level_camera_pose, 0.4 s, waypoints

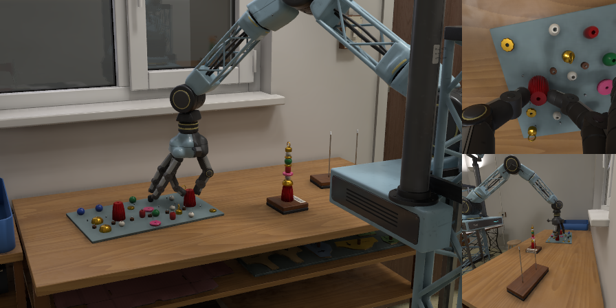R -126 565 1695, 0 100 0, -95 0 -31, 22, tips 0 -24 176, 30 108 170, 0 21 178, -30 107 170. Base. Camera 629, 0 26 97, 100 0 0
R469641674500600500405500469022t500500500i500500500m500500500r500500500 B500500500

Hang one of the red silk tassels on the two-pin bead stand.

R470630675499600499404499471007t500510496i500499500m500487496r500491506
